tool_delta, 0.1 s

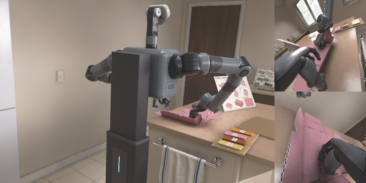R 418 560 1626, -2 100 1, -25 -1 97, 0, tips 14 47 102, 24 44 104, 6 44 70, -13 41 62. L 192 471 1658, 15 98 -14, -99 14 -7, 29, tips 17 -15 108, 27 -78 109, 6 -44 75, -13 -40 67. Base. Camera 557, 1 22 98, 100 -5 0

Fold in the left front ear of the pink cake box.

R497494518502500500501t504499503i500501502m500500500r500500500 L497496502499500500501t500501501i500500500m500499500r500500499 B500500500
